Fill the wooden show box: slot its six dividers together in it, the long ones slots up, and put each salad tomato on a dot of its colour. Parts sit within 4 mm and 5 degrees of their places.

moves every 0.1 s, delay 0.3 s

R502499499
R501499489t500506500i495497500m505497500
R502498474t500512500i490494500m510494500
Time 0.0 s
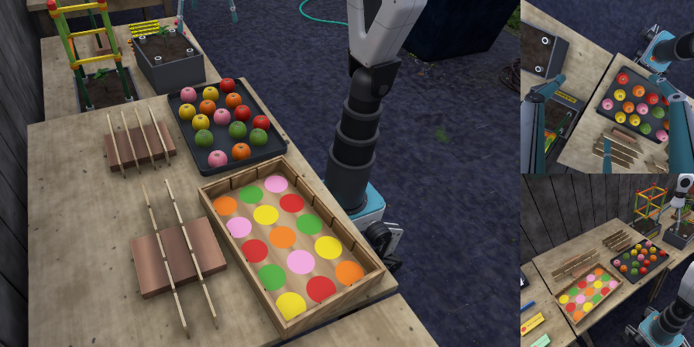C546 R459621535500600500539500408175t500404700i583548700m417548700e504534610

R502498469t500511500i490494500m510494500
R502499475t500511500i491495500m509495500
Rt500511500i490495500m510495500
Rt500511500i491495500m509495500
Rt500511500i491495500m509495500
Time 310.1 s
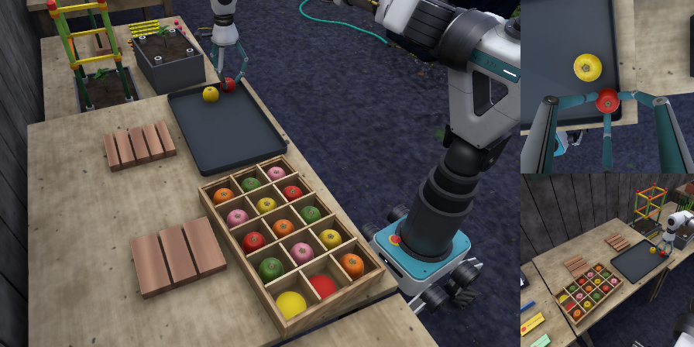C546 R474672528500600500523500597041t500474699i524515699m477514699e558604563

hold
R502489499
R502478498500501500500
R503462494500502500500
R506453486500503500500
R511454471500505500500
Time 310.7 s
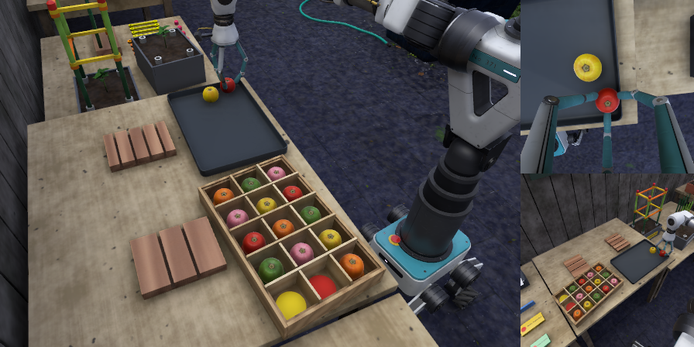C546 R474671528500600500523500597041t500473699i524514699m477514699e558604563

R517462455500507500500
R521474441500509500500
R524485432500510500500
R526493428500510499500
R527497426500510499500
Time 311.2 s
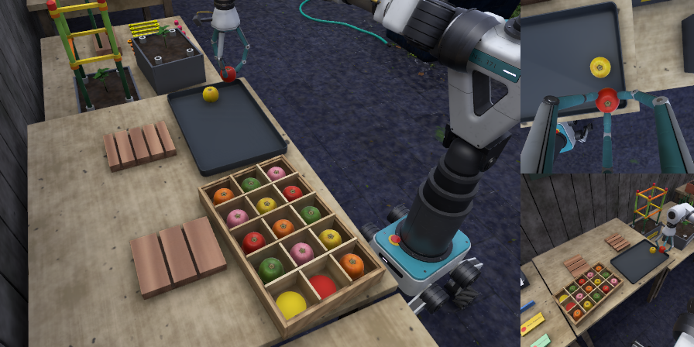C546 R477655519500600500529500596041t500473699i524514699m477514699e554601560

R527498426499511499500
R527498426499511500500e475486478
R527498427499511500500e473484475
R527499427499511500500e471482471
R526499427500511500500i488494497e469482466
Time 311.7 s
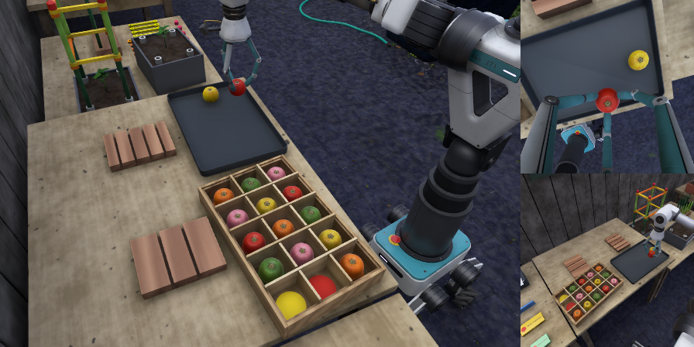C546 R487653491500600501542499591041t500473699i524514699m477514699e546597553

R526499427500511500500e469482462
R526498426499511500500
R527498426499511500500
R527498426499510500500
R527498426499510500500
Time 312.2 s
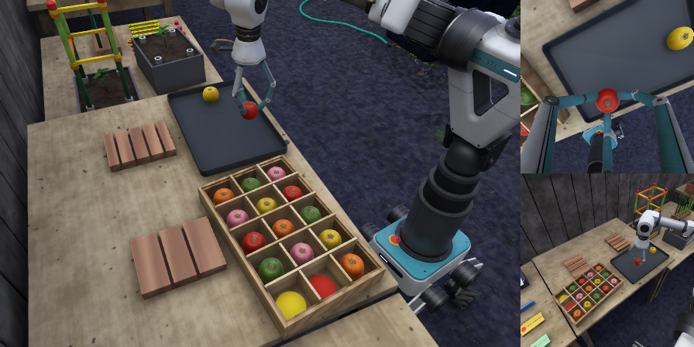C546 R496653462500600501555499583041t500474699i524515699m477514699e533589539

R526498426499510500500e474484442
R527499427499511500500e477484439
R526499427500511500500e480485437
R527499427500511500500e483487434
R526499426499511500500e486491433
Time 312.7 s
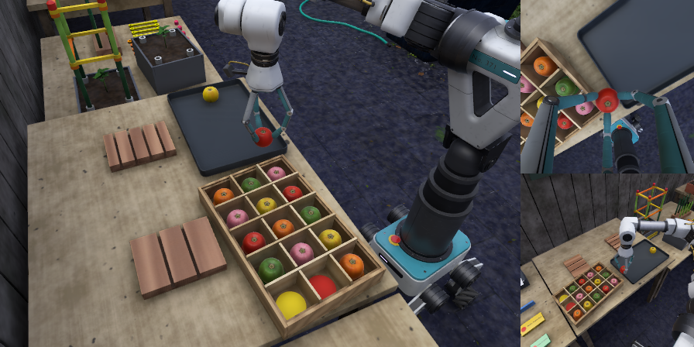C546 R505653433500600500566500575041t500474699i524515699m477514699e522582517

R527499426499510500500e490492432
R527498426499510500500e494493431
R527498427499511500500e498494430
R527498427499511500500e502496428
R526498427499511500500e506497429
